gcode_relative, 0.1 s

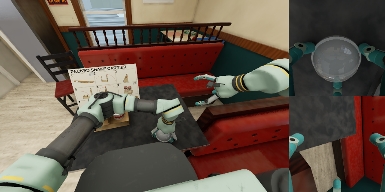R 417 -380 231, 62 15 -77, 67 -61 42, 132, tips 0 -74 147, 64 37 147, -64 37 147. L 325 -167 15, 0 0 -100, -84 -55 0, 90, tips 0 53 147, 47 -25 146, -46 -25 147. Base. Camera 105 -18 565, 70 -12 -71, -17 -99 0

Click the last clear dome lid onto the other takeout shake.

T1 G91 G1 X0.0 Y0.0 Z0.0 A0.0 B0.0 C0.0 S132.8
T2 G91 G1 X0.0 Y0.0 Z0.0 A0.0 B0.0 C0.0 S71.6
T2 M100 (middle) 1.0 0.0 -0.5
